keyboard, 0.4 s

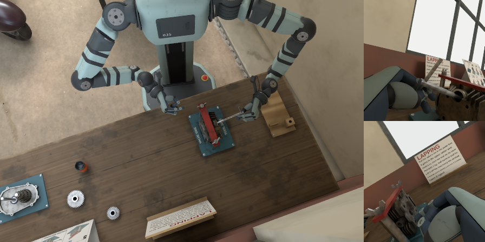R -27 1234 456, 97 17 -16, -16 1 -99, 0, tips 17 37 67, 15 40 104, 5 37 62, -8 34 55. L 202 1229 412, -90 30 -31, -17 40 90, 0, tips 13 -52 97, 18 -35 103, 4 -24 94, -9 -37 46. Base. Camera 1335, -2 95 31, 100 2 0

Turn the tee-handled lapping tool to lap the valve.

R> a1 L> a3 r4 w8 i33 q10 j11
